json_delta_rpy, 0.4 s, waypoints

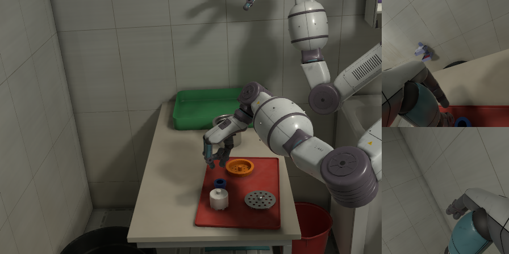R 703 -336 535, 74 52 -42, 66 -70 28, 119, tips 21 -14 152, 30 130 154, 6 130 155. L 718 165 116, 8 5 -100, -83 -55 -10, 3, tips 22 -41 153, 24 -75 155, 8 -54 93. Camera 479 1486 947, 21 -86 -46, -98 -20 -7

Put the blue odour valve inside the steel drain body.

{"right": {"position": {"x": 0.2, "y": 0.0, "z": 0.3}, "thumb": {"thumb_x": -0.1, "thumb_y": 0.0, "thumb_z": 0.0}}, "left": {"position": {"x": 10.9, "y": 2.8, "z": -69.9}, "rotation": {"roll": 0.4, "pitch": 0.0, "yaw": 0.0}, "thumb": {"thumb_x": 0.1, "thumb_y": -0.2, "thumb_z": 0.0}, "index": {"index_x": 0.2, "index_y": -0.6, "index_z": -0.2}, "middle": {"middle_x": 0.0, "middle_y": 0.0, "middle_z": 0.1}}}
